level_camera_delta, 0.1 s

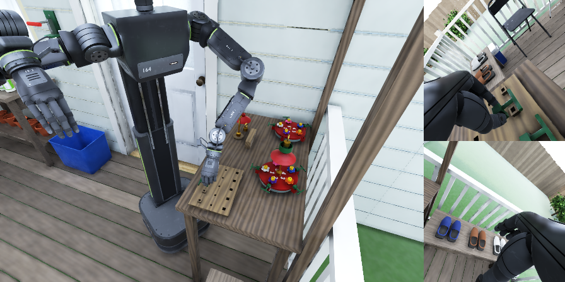R -330 269 412, 0 100 1, 74 0 -68, 81, tips 13 -10 103, 18 89 104, 3 90 105, -11 90 102, -24 88 86. L -23 708 613, -1 100 -3, 31 3 95, 2, tips 13 -29 104, 13 -51 105, 5 -36 58, -8 -33 52, -17 -33 47. Base. Camera 774, 0 62 78, 100 0 0

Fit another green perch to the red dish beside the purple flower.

R501499501500500500500t500500500i500500500r500500500 L547488540505484500498t501491497i501509497m500500498r500500499l500500498 B500500500
